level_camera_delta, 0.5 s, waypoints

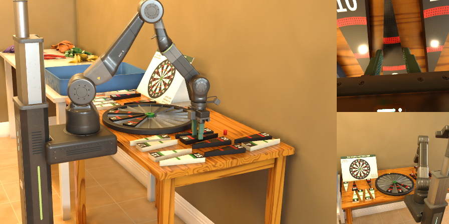R 139 674 1996, 0 100 0, 47 0 -88, 40. Base. Camera 700, 1 28 96, 100 -2 0

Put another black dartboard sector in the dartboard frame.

R484447520500508500490 B500500500
